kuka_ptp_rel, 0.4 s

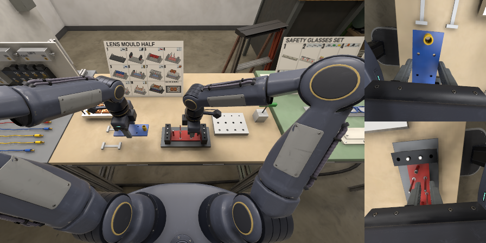R joints -4 36 32 110 -42 59 -28, 385 -44 82, 0 0 -100, -100 0 0, 18. L joints -5 11 2 116 -24 58 -69, 373 219 129, 0 0 -100, 100 0 0, 55. Torso joints 513. Base. Head 0 55. Camera 45 1 656, 57 0 -82, 0 -100 0

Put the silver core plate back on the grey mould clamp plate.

R: PTP_REL {A1 2.87, A2 -7.79, A3 1.68, A4 -1.71, A5 5.95, A6 5.95, A7 -2.36}
L: GRIP(39.9)
